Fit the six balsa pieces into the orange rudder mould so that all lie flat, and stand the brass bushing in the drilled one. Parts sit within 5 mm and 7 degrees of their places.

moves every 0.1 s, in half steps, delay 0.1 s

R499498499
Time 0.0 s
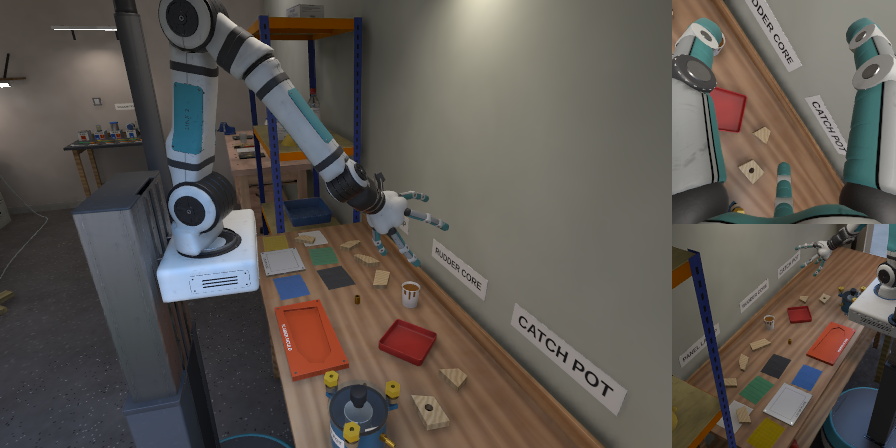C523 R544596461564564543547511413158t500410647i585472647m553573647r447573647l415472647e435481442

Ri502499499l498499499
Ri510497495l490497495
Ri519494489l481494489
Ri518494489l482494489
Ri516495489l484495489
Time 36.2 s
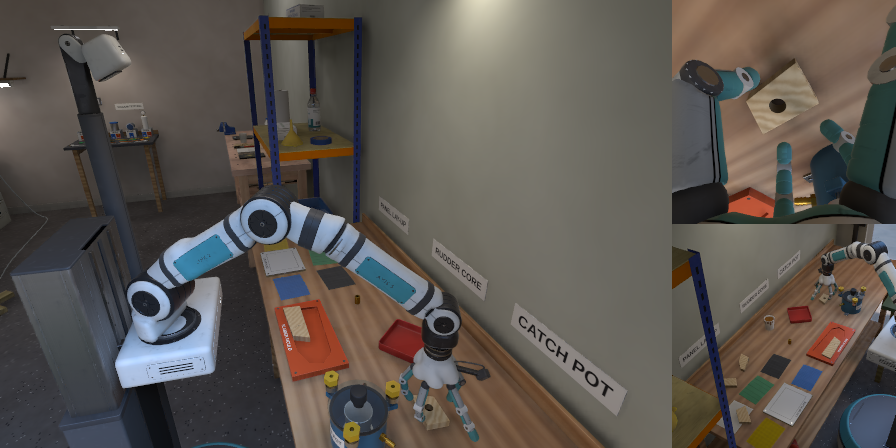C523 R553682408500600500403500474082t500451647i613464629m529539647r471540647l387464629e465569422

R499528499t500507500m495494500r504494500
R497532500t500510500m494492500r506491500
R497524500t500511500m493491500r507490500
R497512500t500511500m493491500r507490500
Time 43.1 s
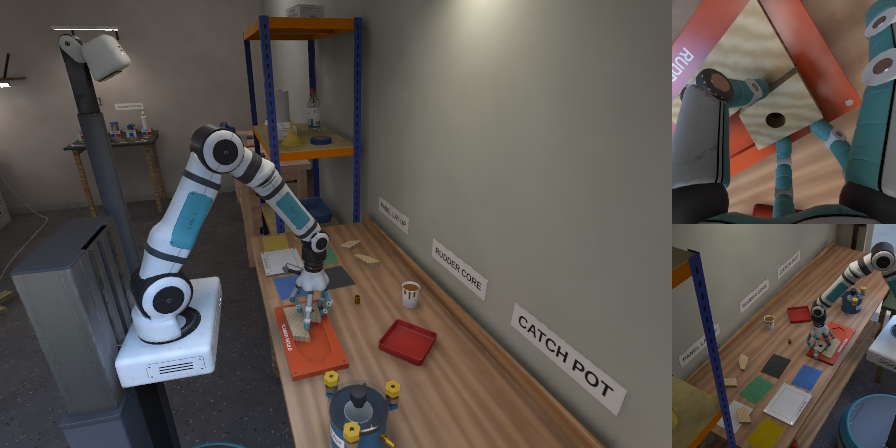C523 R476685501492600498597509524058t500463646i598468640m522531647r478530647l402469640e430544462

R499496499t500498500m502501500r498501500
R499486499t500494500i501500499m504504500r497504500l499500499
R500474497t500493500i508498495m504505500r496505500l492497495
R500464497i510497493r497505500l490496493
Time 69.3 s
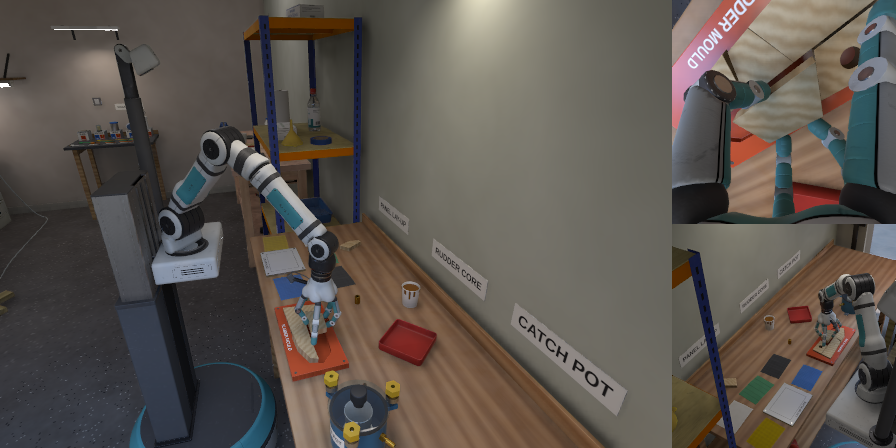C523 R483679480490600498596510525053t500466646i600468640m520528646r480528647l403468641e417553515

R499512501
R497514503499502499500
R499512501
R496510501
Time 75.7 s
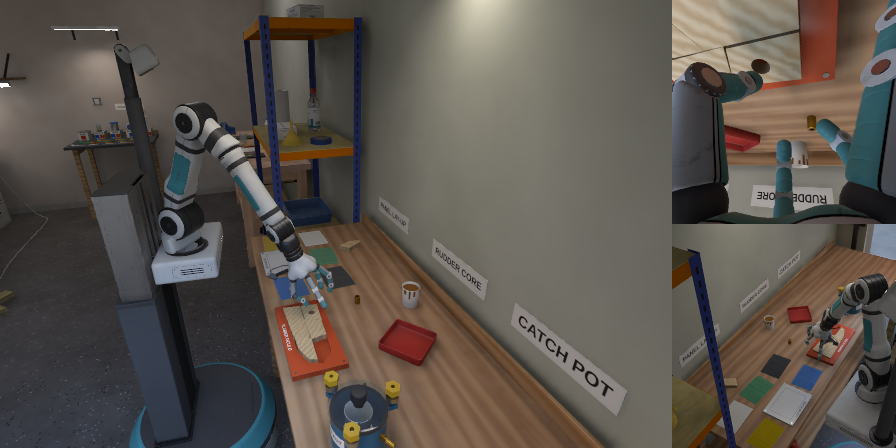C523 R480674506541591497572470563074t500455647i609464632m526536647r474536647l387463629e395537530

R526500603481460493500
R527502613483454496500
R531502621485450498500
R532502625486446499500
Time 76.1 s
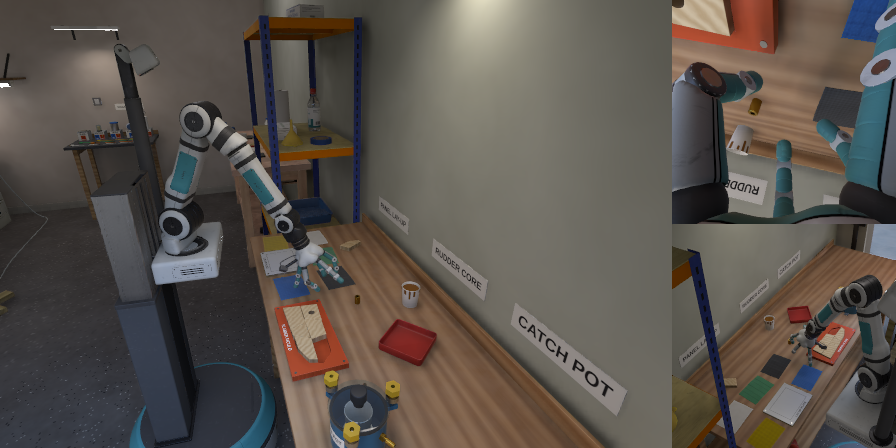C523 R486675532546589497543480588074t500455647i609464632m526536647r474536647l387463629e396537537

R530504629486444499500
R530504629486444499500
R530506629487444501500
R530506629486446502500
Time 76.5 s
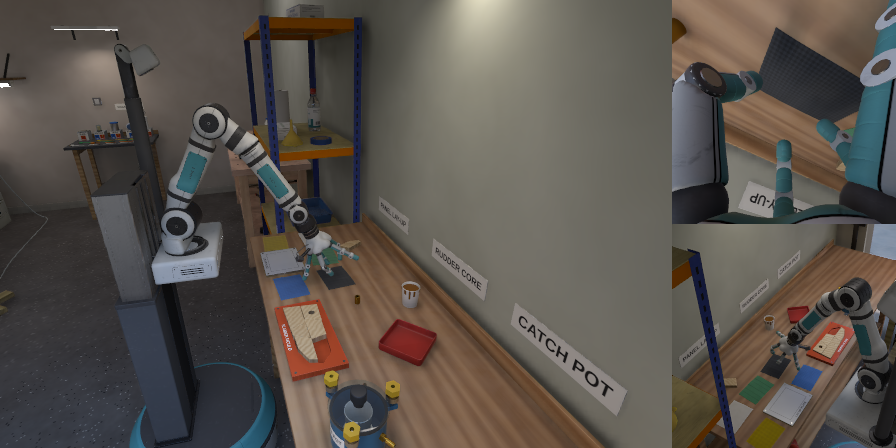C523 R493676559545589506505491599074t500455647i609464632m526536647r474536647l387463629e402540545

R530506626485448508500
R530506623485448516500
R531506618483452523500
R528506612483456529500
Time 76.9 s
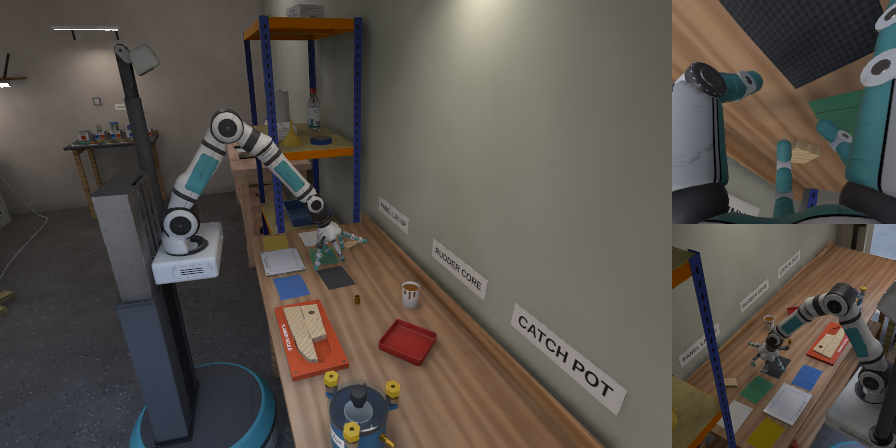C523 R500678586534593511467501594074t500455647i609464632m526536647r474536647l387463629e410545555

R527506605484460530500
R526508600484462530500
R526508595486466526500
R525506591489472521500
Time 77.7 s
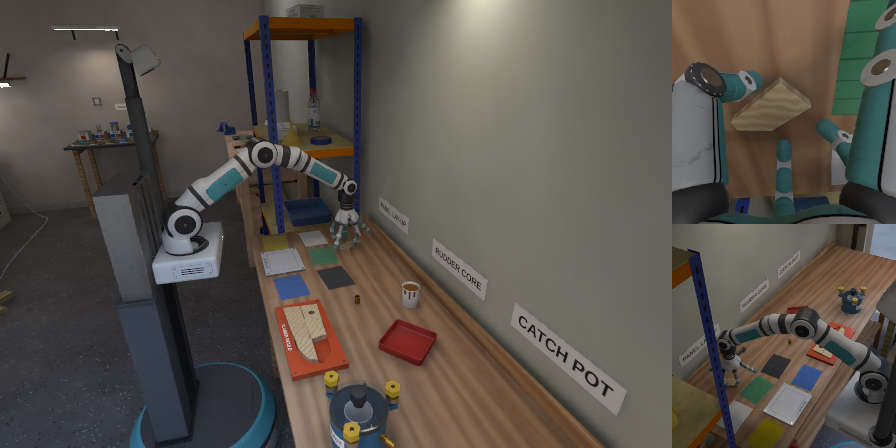C523 R508682625500600500428500570074t500455647i609464632m526536647r474536647l387463629e429572578

R503500506
R499498501
hold
hold
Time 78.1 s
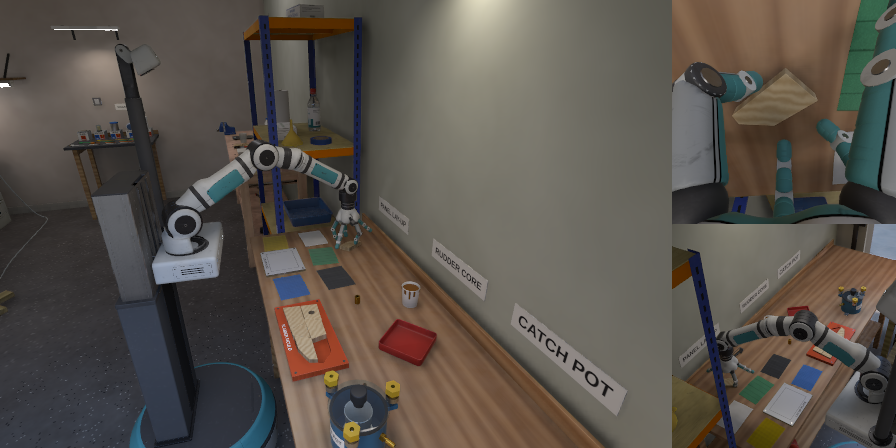C523 R509682627500600500427500569074t500455647i609464632m526536647r474536647l387463629e430575579

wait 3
R500496494
hold
R499498496
hold
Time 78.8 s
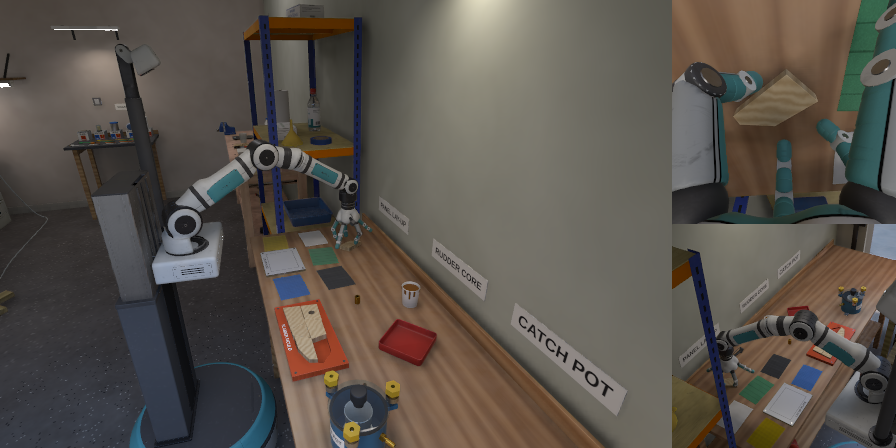C523 R509682627500600500427500569074t500455647i609464632m526536647r474536647l387463629e430575579

hold
R497512497500498500500t500502500m499498500r502498500
R497526497t500506500m497495500r504495500
R499530499t500509500m495493500r506492500
R499522499t500511500m493491500r506491500
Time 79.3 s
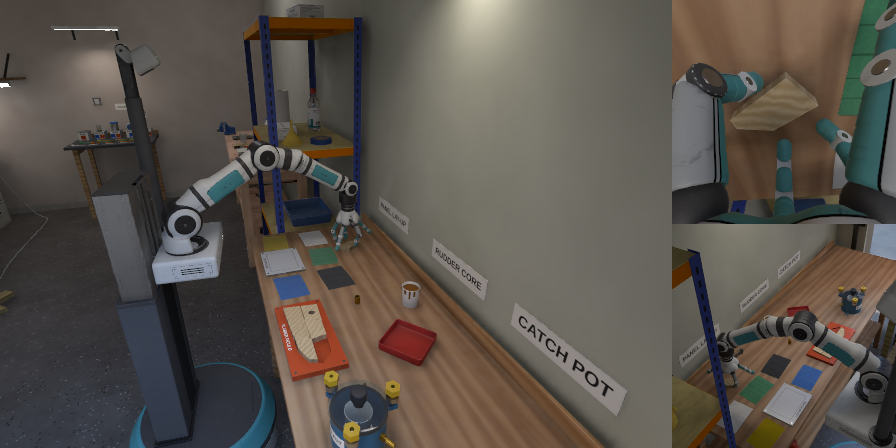C523 R509685626500600500427500568070t500457647i609464632m525535647r475535647l387463629e431576580

R499512499t500511500m493491500r507490500
Rt500511500m493490500r507490500
Rt500501499i503499497m499499499r501498499l501500500
Rt500503498i501500499m499498498r501497498l503501503
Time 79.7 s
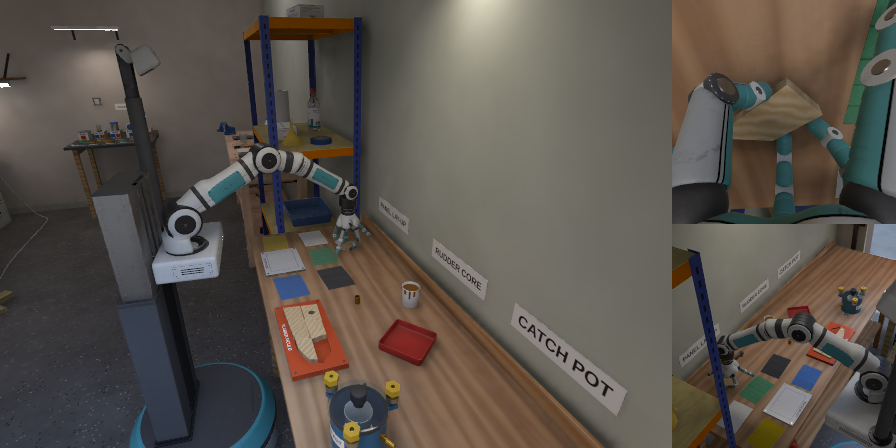C523 R509689627500600500427500568049t500468647i609464632m519527647r482526648l387463629e432578580

Ri498501501l505502505
Rt500508498i497501502m498495499r503494498l506502505
Ri498501502l506502505
hold
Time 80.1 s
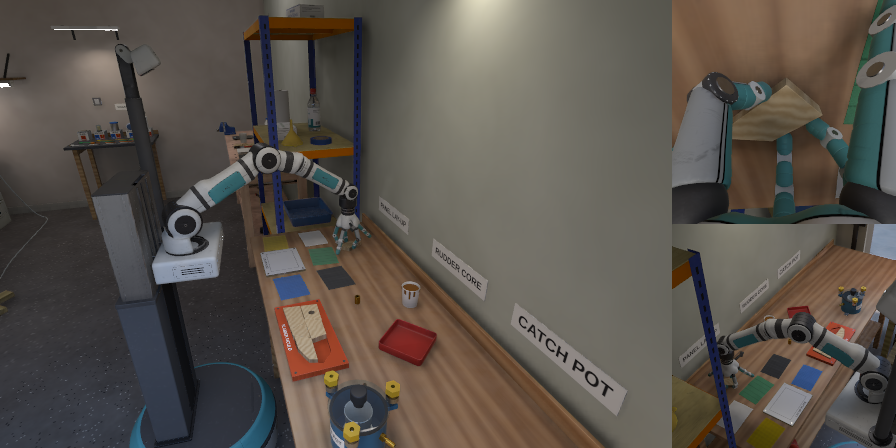C523 R509689627500600500427500568048t500467647i605466636m519526646r482526647l391465633e432578580

R497494497i501499499l505502504
R497480494
R497464484501504499500
R493456450504512496500i499500500m499495498r502494498l502501501
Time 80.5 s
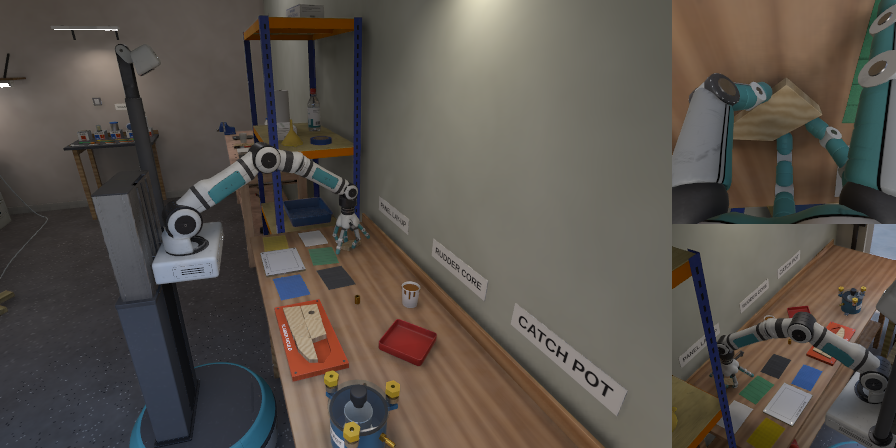C523 R509687626500600500427500568048t500468647i604466637m518526647r482526647l397467638e431577580

R486456413506522492500
R482464390509530483500i498501502r501494498l502500501
R480474386512534478500i495502503l503501502
R479482384516538472500
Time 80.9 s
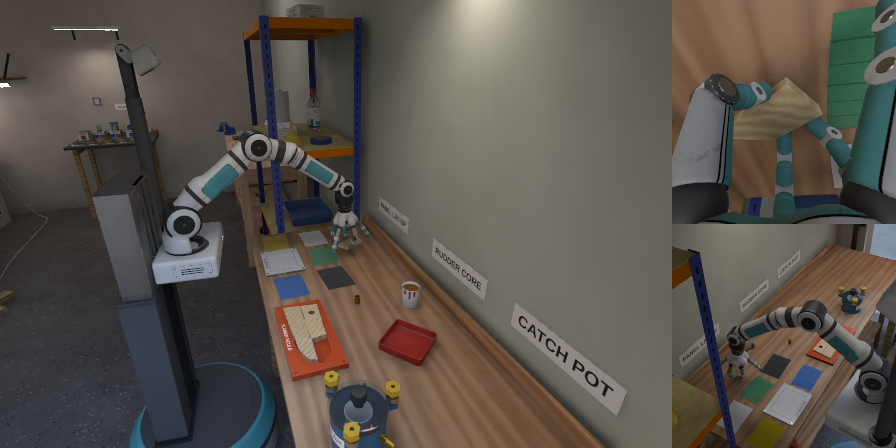C523 R507679611507600504438501578048t500468647i603466637m519526647r482526647l400468639e425562570

R481484383516540470500i501500499
R478486380517544468500
R478488377519546470500
R477490373517548474500
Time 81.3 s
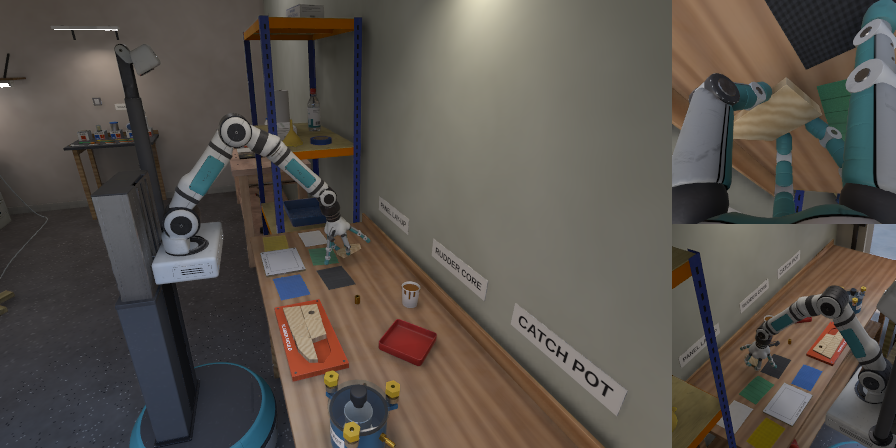C523 R504676587531595511464501593048t500468647i598468641m518526647r482525647l402468641e413548556

R478490371515552478500
R479490369515554487500
R480492367516554494500
R482494363516554499500
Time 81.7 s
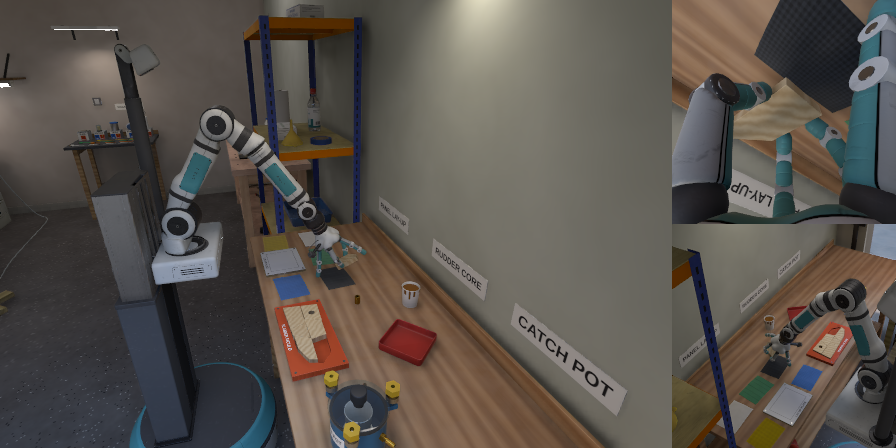C523 R500674560549587507500492600048t500468647i600467640m518526647r482525647l402468641e405541546

R482494363514554501500m500495499r501494498
R480494362513554502500
R480496362512554505500
R483496365513554515500
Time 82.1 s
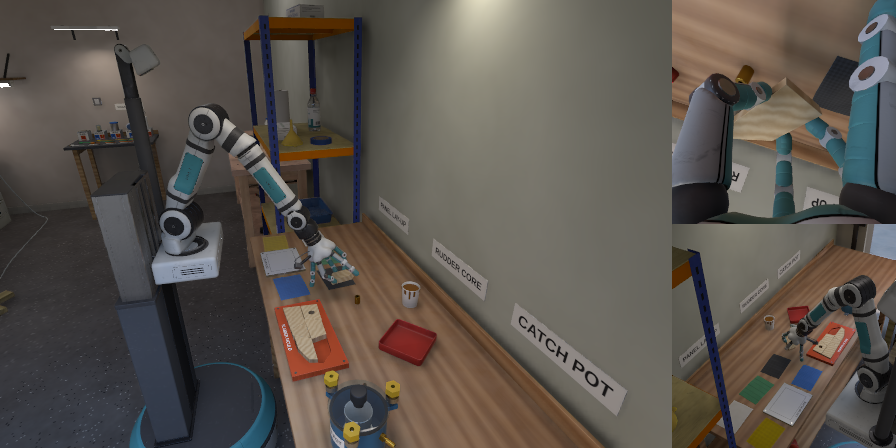C523 R497673532550587497539481590048t500468647i600467640m519526647r482525647l402468641e401539538

R484498366514552525500
R486498370514550533500
R487500375512548540500
R488502379512544543500
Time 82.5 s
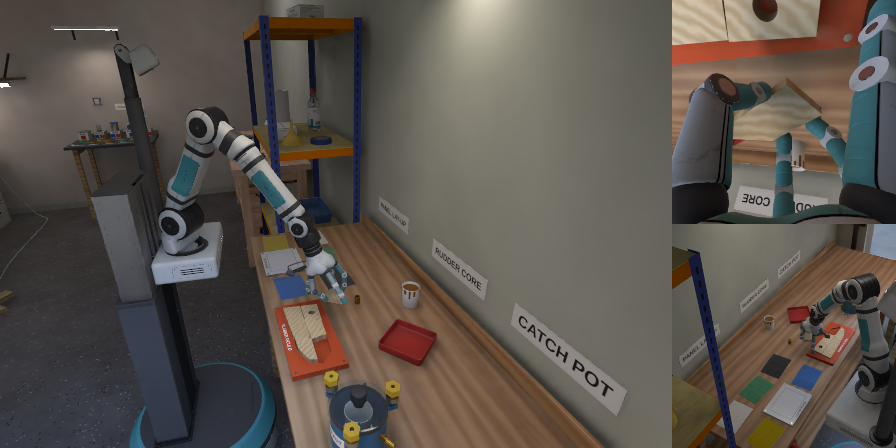C523 R493673504533594490572482567048t500467647i600467640m519526647r482525647l402468641e404541529

R488506382512542543500
R486510383512538537500
R487514387508534530500
R488518409505526520500
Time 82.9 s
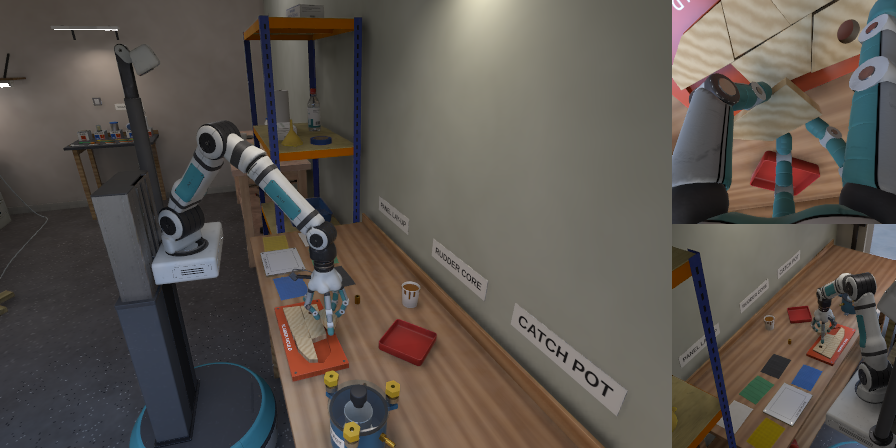C523 R490674479501600495592501540048t500467647i600467640m519526647r482525647l402468641e415551517

R491520436502520511500
R492516464
R497510484499504501500
R497504497
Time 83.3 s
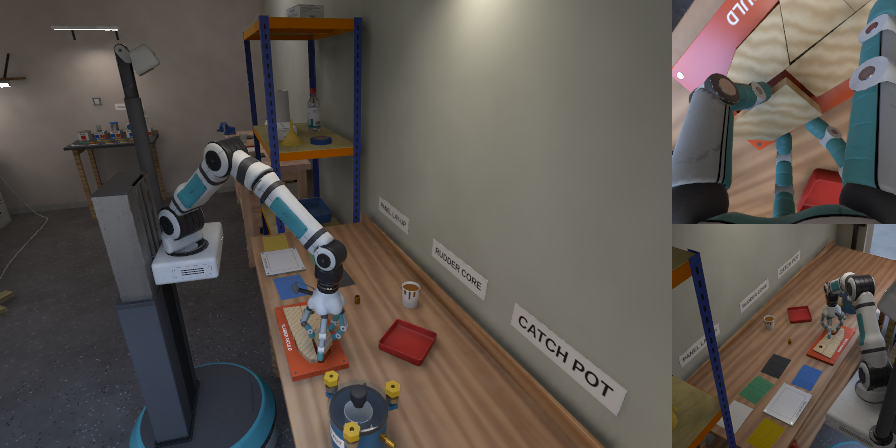C523 R488679463490599499596510526048t500467647i600467640m519526647r482525647l402468641e421560507

hold
hold
R499496501
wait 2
R498498504
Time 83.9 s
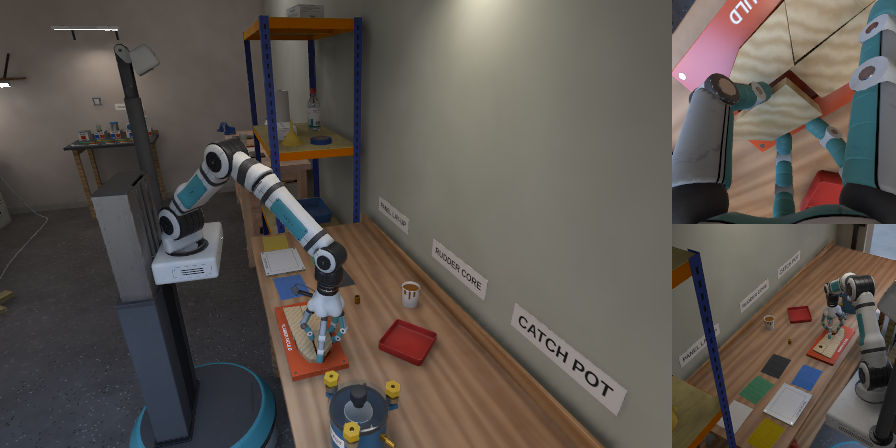C523 R488679463490599498596511525048t500467647i600467640m519526647r482525647l402468641e421560507

hold
R498498504
hold
hold
hold
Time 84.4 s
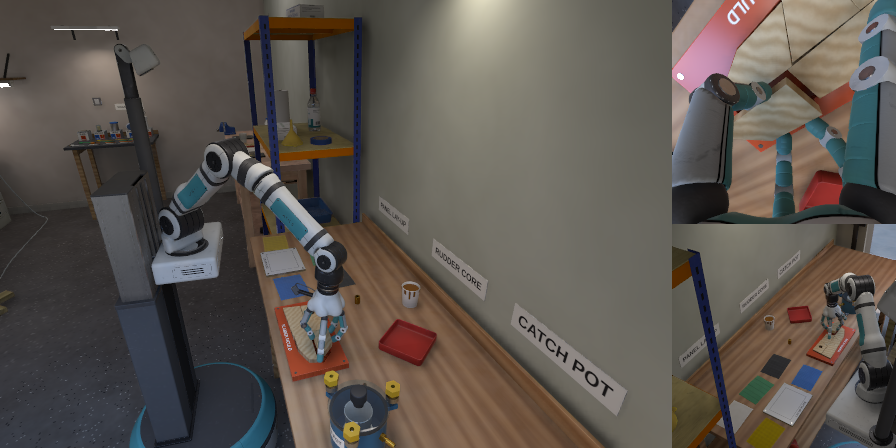C523 R488679463490599498596511525048t500467647i600467640m519526647r482525647l402468641e421560507

R499504501500502503500
R499512501498502504500
R499514501498500504500
R497512500
R493510501
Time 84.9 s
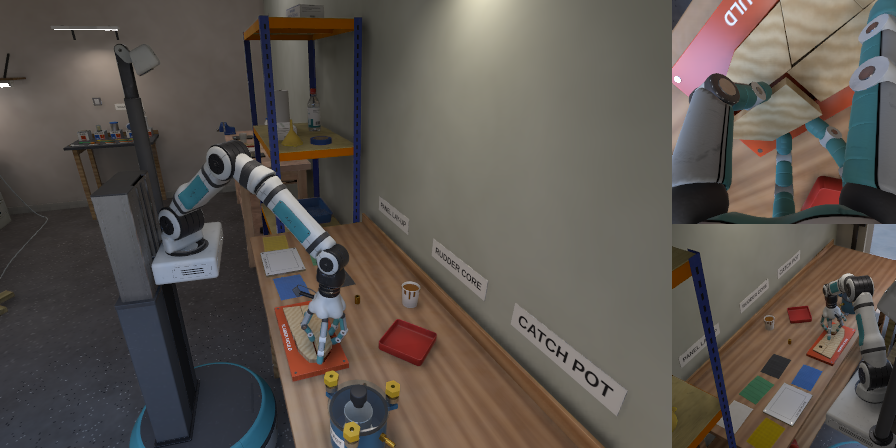C523 R488682463487599497596513524048t500467647i600467640m519526647r482525647l402468641e423562507

R490506504
R491506502
R496510501
hold
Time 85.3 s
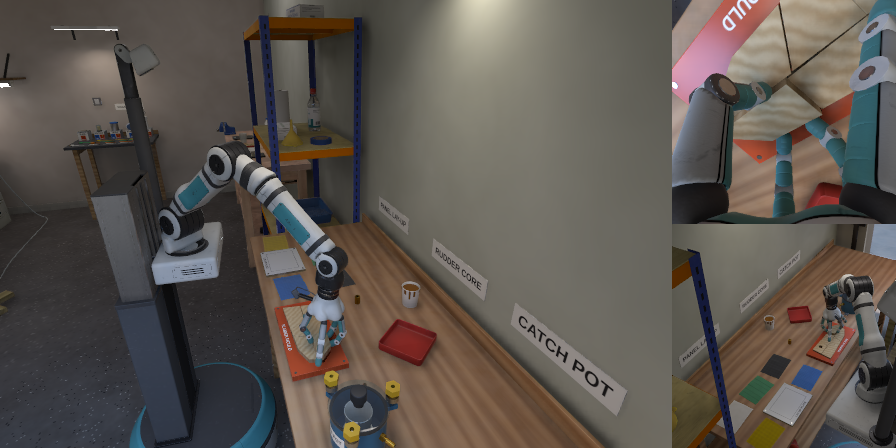C523 R487684464487599497596513524048t500467647i600467640m519526647r482525647l402468641e423562507

hold
hold
R499500501t500506498i503499498m500496499r500496499
Rt500502500i501500499m500499500r500499500
Rt500499500i501500500m500501500r500501500
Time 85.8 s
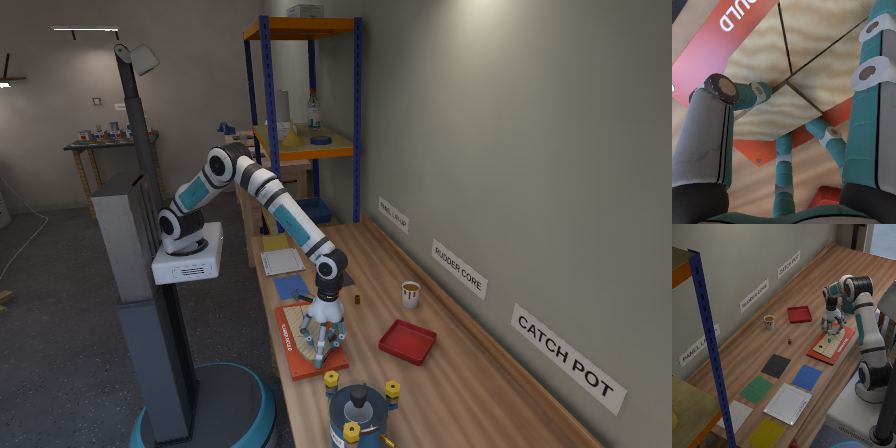C523 R487685464487599497596513524048t500467647i601467639m519526647r482525647l402468641e423563507

Ri499500501m501501500
Rt500499500r499500500
R497496500t500499500m501501500r499500500
R497486500t500496500m502502500r497502500
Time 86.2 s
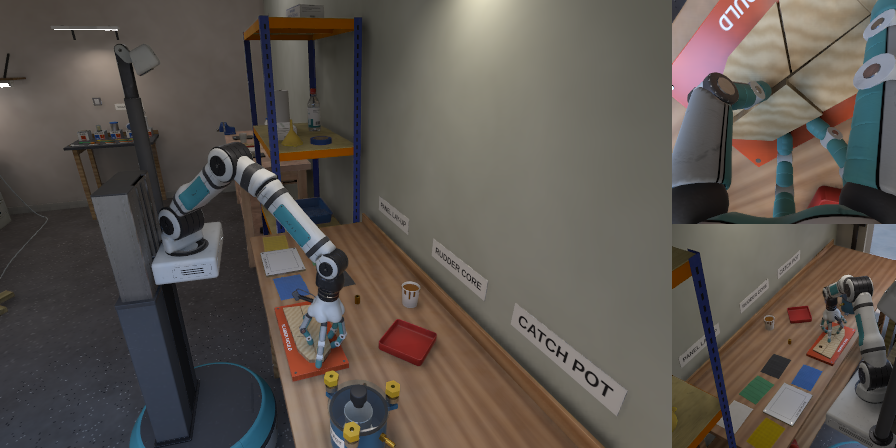C523 R487685464487599497596513524050t500466647i601467639m519527647r482527647l402468641e423563507

R497478500t500493499i504499497m504505499r495506499l495498497
R499480501t500495499i508498493r496505499l490497493
Rt500498500i508498494m502502500r498503500l489496492
R499498501t500501500i508497493r499501500l492497493
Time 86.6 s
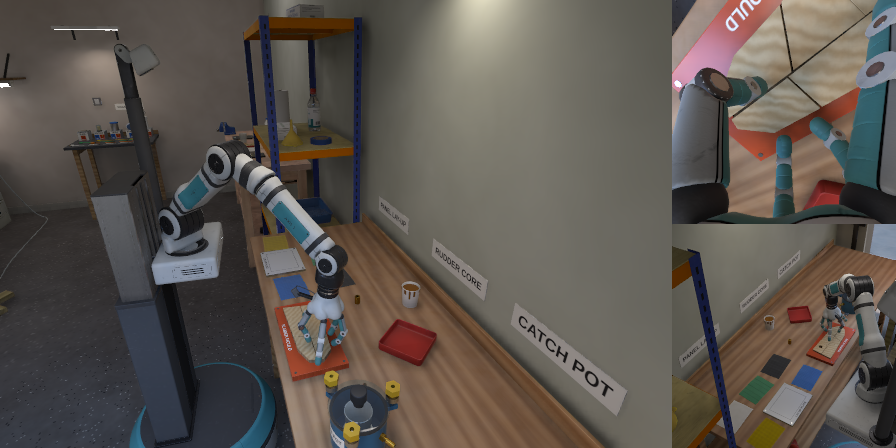C523 R487682464487599497596513524061t500460647i603466638m522531646r478531647l398467638e422561507

Ri506498495l494498494
Ri504499497l496499496
Ri503499497
R500490506500502497500t500504500m498497500r502497500l498499498
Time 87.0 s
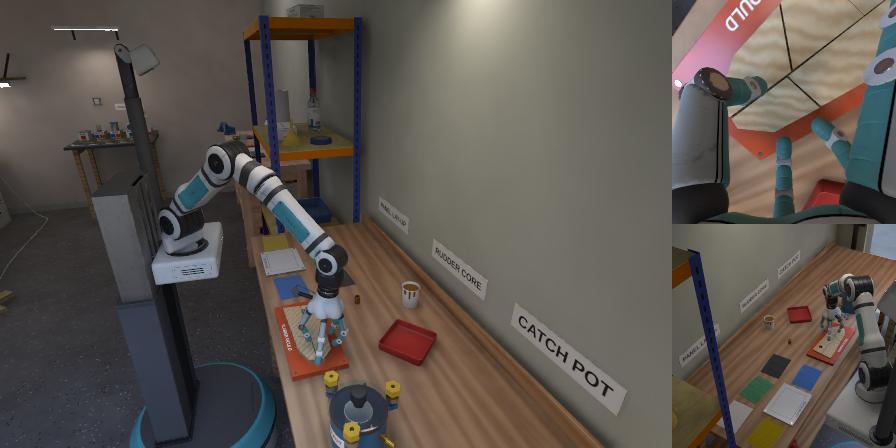C523 R487682464487599497596513524062t500461647i610464632m523531647r477532647l390464632e422561507

R504480513499502496500t500506500m497496500r504494500
R510472529495504486500m497496500
R519472548489506470500t500506500m497496500r503496500
R522478561487508458500t500505500m497496500r503496500
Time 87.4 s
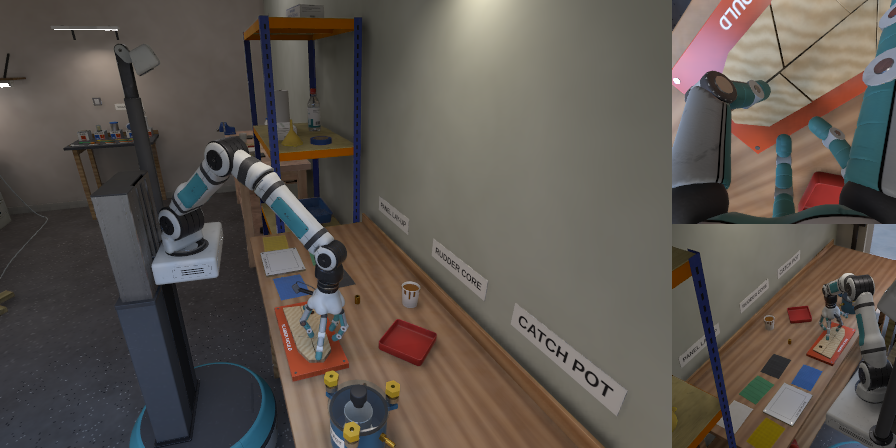C523 R488679466492600496597509523052t500466647i610464632m521528647r480527647l388463629e420558510

R525486566488510451500t500503499m498498499r501498499l500500501
R528492569493512453500t500505498i499500500m497496498r503496498l503501503
R534496580499514457500t500501500i502499498m499500500r501500500l500501500
R543500593506516468500t500503499i502499498m498498499r502498499l501501501
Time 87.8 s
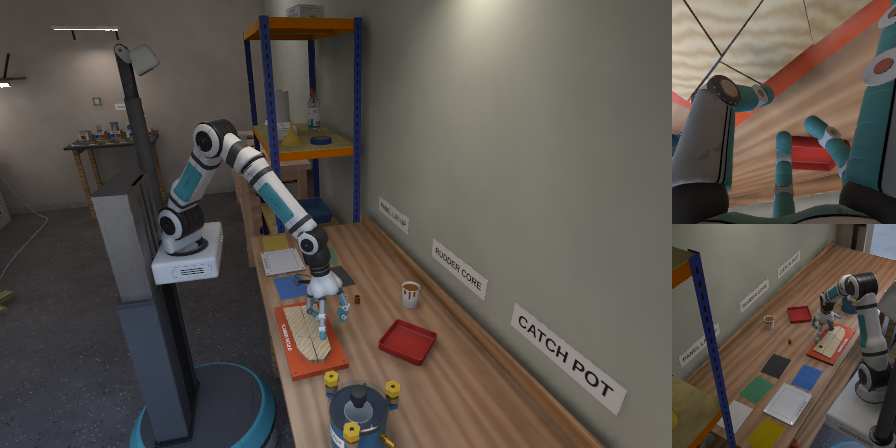C523 R495676480523596487596479516043t500471646i610464632m518524646r482524646l388463629e411547519

R548502602511518482500t500503500i501500499m499498500r501498500l505502504
R550504600515518502500t500503499i498501502
R546506590520516522500t500498501i504499497m501501501r499501501l498499498
R543506577521514535500i504499497m501501501r499501501
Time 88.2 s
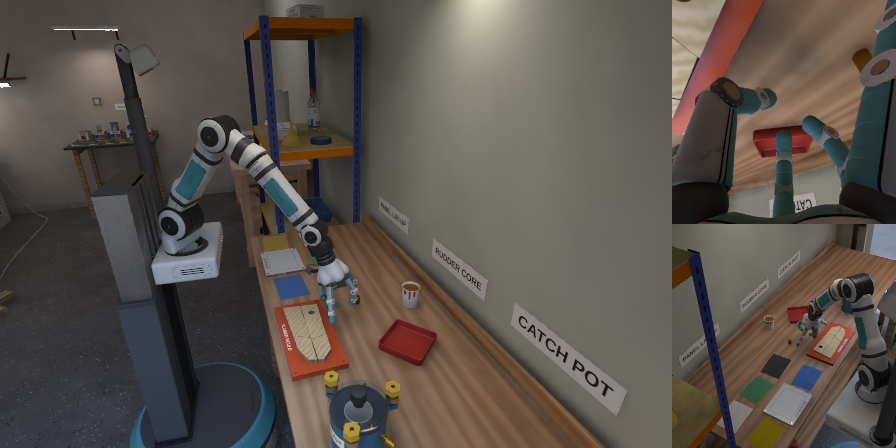C523 R505676501534593489594466501037t500475645i608465634m516522646r484522645l392465633e413547527

R539506567518512541500l495498496
R531508558511510536500i503499497
R523508549507508526500t500499500
R515506535503504516500
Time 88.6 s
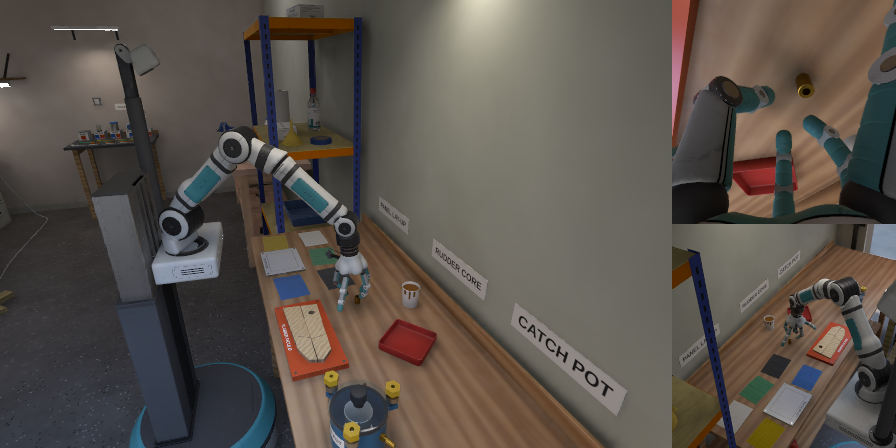C523 R513678516507600498599493489041t500472646i611464631m517523647r483523646l387463629e426557530

R509504519
R504502507
hold
hold
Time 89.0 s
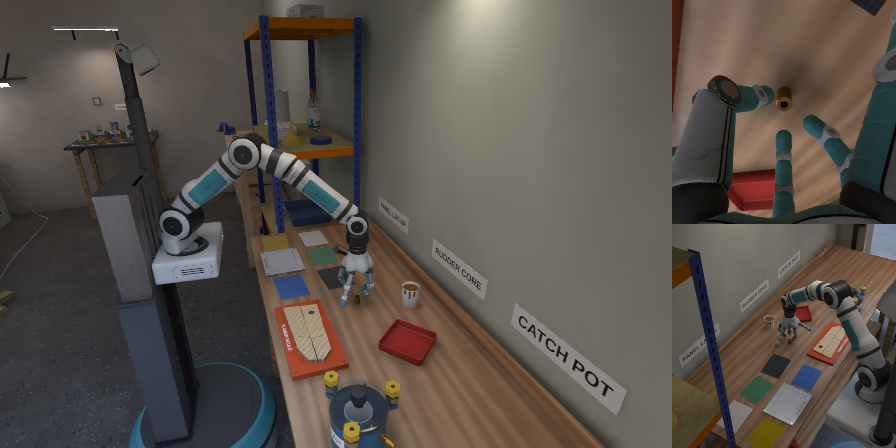C523 R515680521500600500599500487041t500471646i613463629m517523647r483523646l387463629e430561532

R497500500
hold
R497506500t500503500m498497500r502498500
R497518497t500504500m497496500r503496500
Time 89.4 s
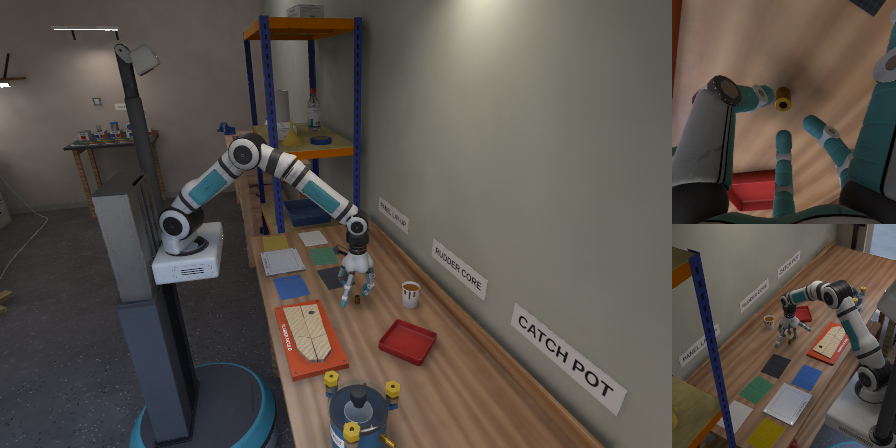C523 R515680521500600500599500487041t500471646i613463629m517523647r483523646l387463629e430561532

R497528497t500504500
R499528499t500504500m497496500r503496500
R499520499t500504500m497496500r503496500
R497508500501502499500t500504500m497496500r503496500
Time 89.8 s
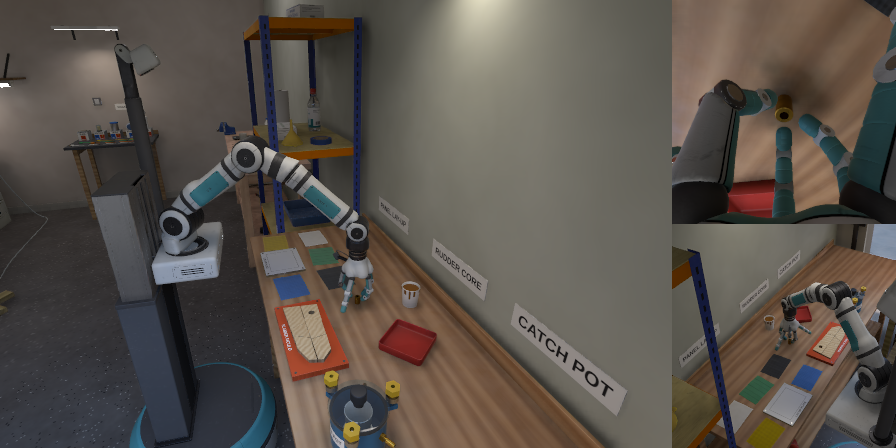C523 R515686521500600500599500487031t500476646i613463629m514519647r486519647l387463629e432563532

Rt500504500m497496500r503496500
R497498500500500500500t500504500m497496500r503496500
R499498499t500504500m497496500r503496500
Rt500505500m497495500r503496500
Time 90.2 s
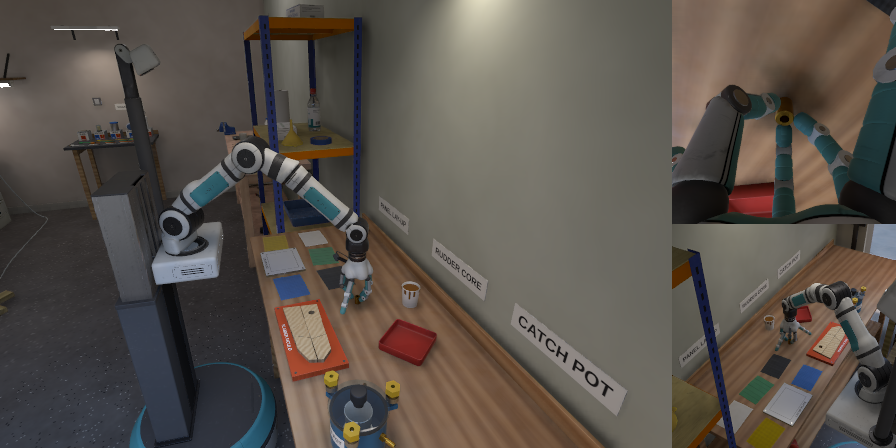C523 R515686521500600500599500487020t500481646i613463629m511514647r489514647l387463629e433564531

Rt500505500m496495500r503495500
Rt500501500m499499499r501499499
Rt500503498i499500501m497497497r503497497l501500501
R497490500t500507495i495502505m496494495r504495495l504501503
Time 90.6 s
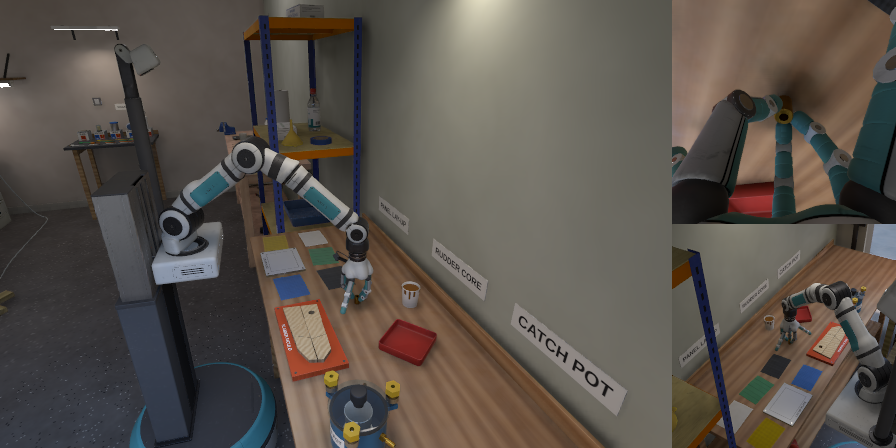C523 R515686521500600500599500487016t500483647i613463629m509513648r491512647l387463629e433564531

R497474500t500509494i494502505m495493495r505494495l506502506
R485462492500502494500t500508495i494502505r504494496l506502505
R460462479498504486500i494502505l506502505
R441470470496506477500i494502505r504495497l506502505
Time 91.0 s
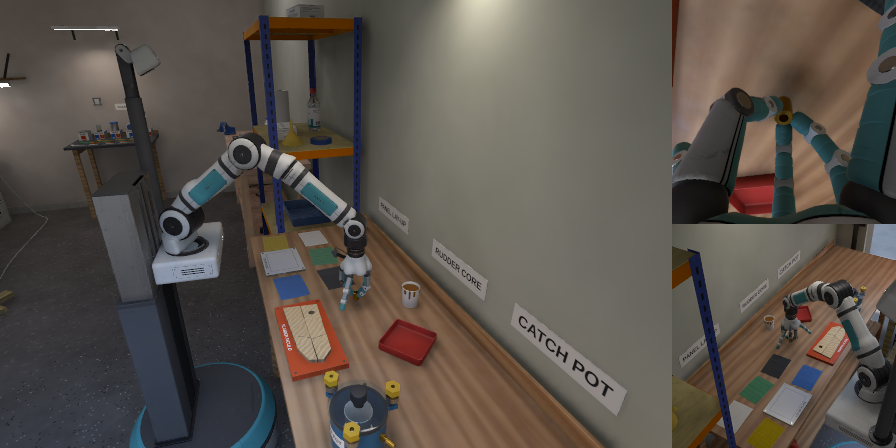C523 R513681520503600500599497486014t500484646i607465635m509512646r491512646l393465634e430561531

R434478468493506468500i494502505l506502505
R425484465494508470500i494502504l506502504
R413484457495512480500i497501502
R406486450499514493500
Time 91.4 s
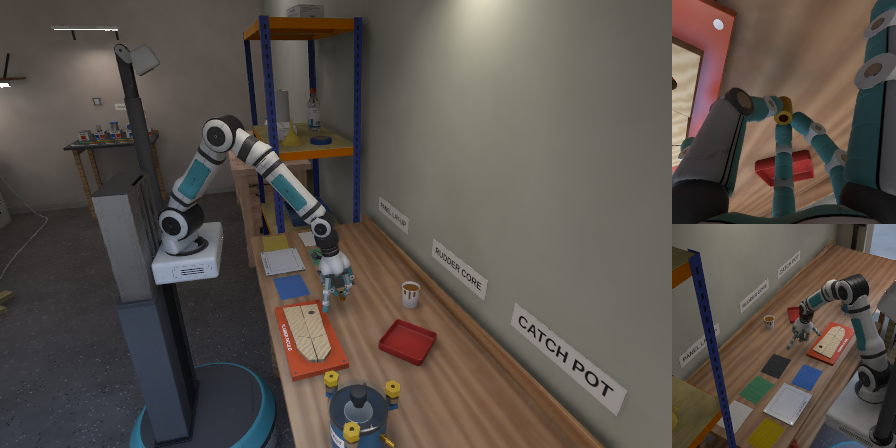C523 R499677513523597495595476481014t500484646i600468640m508512646r491512646l400467640e414547531

R405488448500514503500i497501502l504501502
R415492453501512507500l505502503
R430496464501508507500
R453500475501504504500l505502503
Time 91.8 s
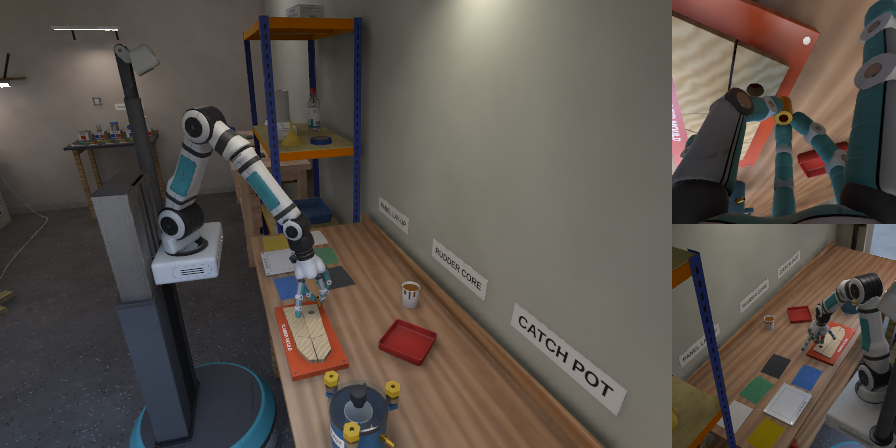C523 R480675502522597494593477472014t500484646i597469642m508512646r491512646l405469642e401540529

R475500487500502503500
R489500494
hold
hold
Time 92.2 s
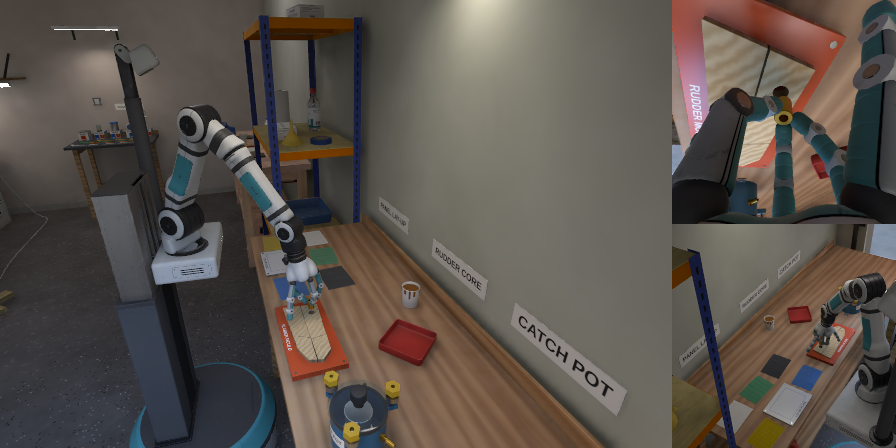C523 R475675500520598493593479471014t500484646i596469642m508512646r491512646l408470644e398539528

hold
hold
hold
R499500499
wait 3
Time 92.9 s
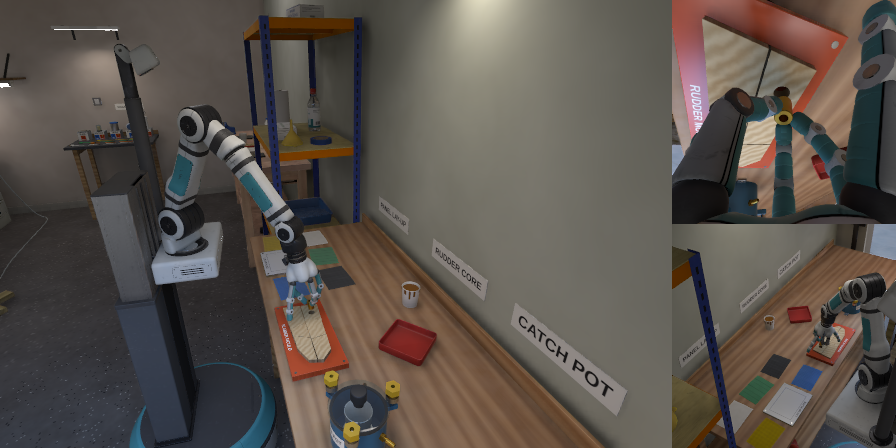C523 R475676499520598493593479471014t500484646i596469642m508512646r491512646l409470645e398539528

R499512501501500499500
R499524501503500497500
R499520499t500508496m497493496
R499508499
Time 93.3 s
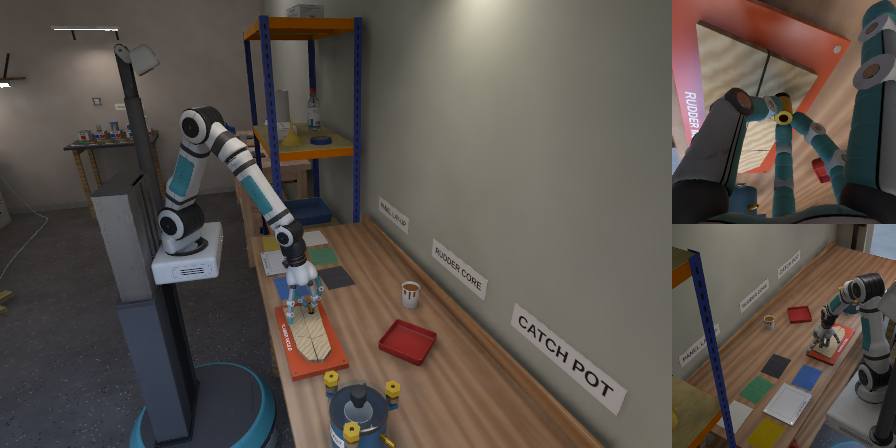C523 R475679500521598494593478471014t500484646i596469642m508512646r491512646l409470645e400540527

R496502501501500501500
R496502501503500506500
R501502499505500514500
R507504496509500525500
